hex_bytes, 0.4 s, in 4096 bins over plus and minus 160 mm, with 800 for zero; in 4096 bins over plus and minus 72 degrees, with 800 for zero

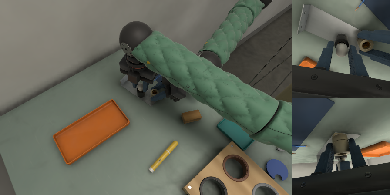R 22 563 352, -68 73 2, -3 0 -100, 30. L -28 531 363, 0 100 0, 90 0 -43, 30. Camera 586, -1 86 51, 100 1 0

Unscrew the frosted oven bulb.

8007FF800800800800FFF7FF8017FA7FD800C76BA3
